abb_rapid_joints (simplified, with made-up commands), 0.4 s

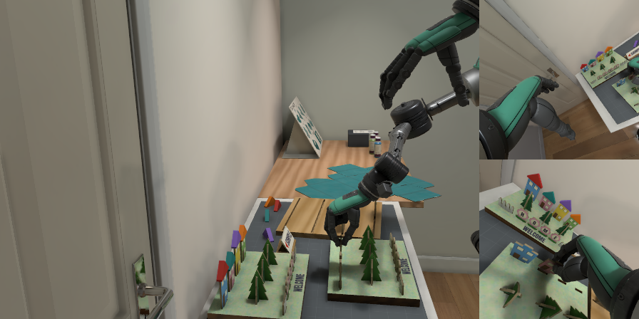R joints 64 4 -93 81 23 -78 89, 477 114 110, 6 0 -100, 100 -2 6, 0, tips 15 39 124, 24 54 125, 7 54 125, -10 42 56, -22 41 51. L joints -4 79 51 116 86 -102 18, 348 430 506, 0 0 -100, -100 -1 0, 96, tips 15 12 123, 21 -106 124, 4 -106 125, -13 -107 122, -28 -104 102. Torso joints 387. Base. Camera 485 1252 621, 20 -95 -25, -98 -20 -4
T_ROB_R: MoveAbsJ [64.3,3.7,-93.0,80.8,23.3,-77.8,88.7], v10, fine, tool0;
T_ROB_R: g_MoveTo 0.0;
T_ROB_R: Set_thumb [15.1,39.4,123.8];
T_ROB_R: Set_index [23.9,53.8,125.2];
T_ROB_R: Set_middle [6.6,54.1,124.9];
T_ROB_R: Set_ring [-10.0,42.0,56.1];
T_ROB_R: Set_little [-21.7,41.4,51.2];
T_ROB_L: MoveAbsJ [-3.6,79.3,51.3,115.6,86.3,-101.8,17.7], v10, fine, tool0;
T_ROB_L: g_MoveTo 96.0;
T_ROB_L: Set_thumb [15.0,12.0,123.1];
T_ROB_L: Set_index [21.1,-105.7,124.2];
T_ROB_L: Set_middle [4.0,-106.2,125.3];
T_ROB_L: Set_ring [-12.5,-106.9,121.5];
T_ROB_L: Set_little [-28.2,-104.4,102.2];
Set_torso [387.3];
Set_base [0.0,0.0,0.0];

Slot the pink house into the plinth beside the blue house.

T_ROB_R: MoveAbsJ [63.9,2.9,-93.3,79.1,23.2,-77.4,88.2], v20, fine, tool0;
T_ROB_R: Set_thumb [16.9,51.0,119.7];
T_ROB_R: Set_index [22.6,48.1,123.1];
T_ROB_R: Set_middle [5.8,48.8,122.5];
T_ROB_R: Set_ring [-10.5,41.6,56.6];
T_ROB_R: Set_little [-21.1,40.6,51.9];
Set_base [0.0,0.1,0.0];
